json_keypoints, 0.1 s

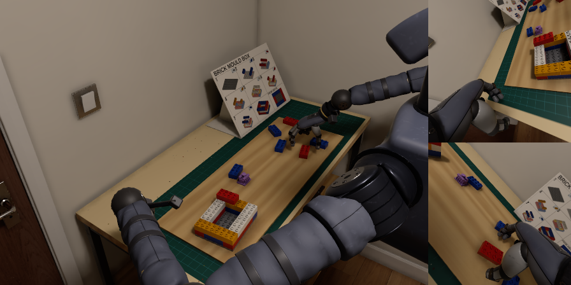R 501 -359 52, 0 0 -100, 92 38 1, 75, tips 15 1 125, 24 92 125, 6 92 125, -10 40 66, -22 39 59. L 560 341 106, 0 0 -100, -76 65 0, 42, tips 15 -18 124, 23 -75 125, 7 -75 125, -10 -40 66, -21 -39 60. Camera -77 727 852, 58 -60 -55, -73 -68 -4
{"right": {"points": [500.4, -358.8, 172.0, 456.9, -376.9, 51.7, 545.1, -340.2, 52.2], "thumb": [14.9, 1.3, 124.6], "index": [23.6, 91.7, 125.5], "middle": [6.0, 91.8, 125.4], "ring": [-9.8, 39.9, 65.8], "little": [-21.7, 39.0, 59.2]}, "left": {"points": [559.8, 341.5, 226.1, 536.6, 361.5, 106.0, 583.8, 321.4, 106.1], "thumb": [14.9, -18.1, 124.1], "index": [23.4, -74.9, 125.0], "middle": [6.7, -75.1, 125.1], "ring": [-9.7, -40.4, 65.8], "little": [-21.0, -38.8, 59.6]}}

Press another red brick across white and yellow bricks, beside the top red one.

{"right": {"points": [500.7, -357.7, 163.9, 459.1, -375.1, 43.7, 543.3, -340.1, 44.1], "thumb": [14.9, 4.3, 124.6], "index": [23.6, 87.7, 125.5], "middle": [6.0, 87.8, 125.4], "ring": [-9.8, 39.9, 65.7], "little": [-21.5, 39.0, 59.2]}, "left": {"points": [560.0, 341.6, 225.9, 536.7, 361.6, 105.8, 583.9, 321.6, 105.9], "thumb": [14.8, -18.2, 124.1], "index": [23.4, -75.0, 125.0], "middle": [6.7, -75.6, 124.5], "ring": [-9.7, -40.4, 65.1], "little": [-20.7, -38.8, 59.6]}}
